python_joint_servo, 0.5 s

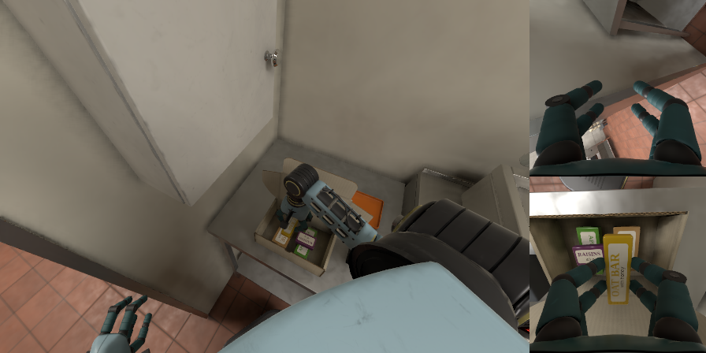R joints -13 24 -2 123 24 -108 -14, 333 -282 139, -1 -1 -100, 88 48 -1, 29, tips 19 -22 130, 19 23 131, -19 23 131, -19 -22 131. L joints -24 78 -43 133 -47 -31 96, 332 200 156, 72 -38 -58, -51 26 -82, 40, tips 19 28 131, 19 -28 131, -19 -28 131, -19 28 131. Torso joints 858. Base. Head -31 50. Camera 117 -40 753, 54 -33 -77, -52 -85 0
right.servo_j([-0.223, 0.414, -0.030, 2.149, 0.410, -1.879, -0.247])
right.gripper.move(0.029)
right.move_thumb(0.019, -0.022, 0.130)
right.move_index(0.019, 0.023, 0.131)
right.move_middle(-0.019, 0.023, 0.131)
right.move_ring(-0.019, -0.022, 0.131)
left.servo_j([-0.410, 1.357, -0.752, 2.314, -0.825, -0.543, 1.671])
left.gripper.move(0.040)
left.move_thumb(0.019, 0.028, 0.131)
left.move_index(0.019, -0.028, 0.131)
left.move_middle(-0.019, -0.028, 0.131)
left.move_ring(-0.019, 0.028, 0.131)
torso.move(0.858)
base.move(0.000, 0.000, 0.000)
head.move(-0.549, 0.881)

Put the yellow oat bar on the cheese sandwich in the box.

right.servo_j([-0.139, 0.397, -0.083, 2.094, 0.398, -1.887, -0.239])
right.gripper.move(0.014)
right.move_thumb(0.019, -0.014, 0.128)
right.move_index(0.019, 0.010, 0.127)
right.move_middle(-0.019, 0.010, 0.127)
right.move_ring(-0.019, -0.011, 0.127)
left.servo_j([-0.411, 1.356, -0.752, 2.313, -0.826, -0.541, 1.673])
left.move_index(0.019, -0.029, 0.131)
left.move_middle(-0.019, -0.029, 0.131)
left.move_ring(-0.019, 0.029, 0.131)
head.move(-0.547, 0.880)
